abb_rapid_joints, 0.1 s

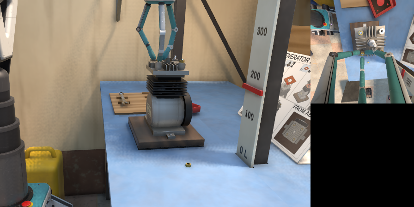R joints 101 53 -84 92 -85 98 -112, 555 -235 1017, 4 5 -100, 88 -48 2, 19, tips 0 -16 199, 13 8 200, -14 8 199. Torso joints 312. Camera 443 -1052 1121, 13 95 -29, 99 -12 5
MoveAbsJ [101.1,53.3,-84.0,92.3,-84.9,97.9,-111.7], vmax, fine, tool0;
g_MoveTo 18.5;
Set_thumb [0.0,-15.5,199.1];
Set_index [13.5,8.4,199.6];
Set_middle [-13.5,7.7,199.1];
Set_torso [311.8];

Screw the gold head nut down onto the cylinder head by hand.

MoveAbsJ [99.9,53.3,-82.7,92.2,-85.4,98.3,-150.9], vmax, fine, tool0;
g_MoveTo 10.5;
Set_thumb [0.0,-11.5,199.1];
Set_index [9.5,5.4,199.6];
Set_middle [-9.5,5.7,199.1];
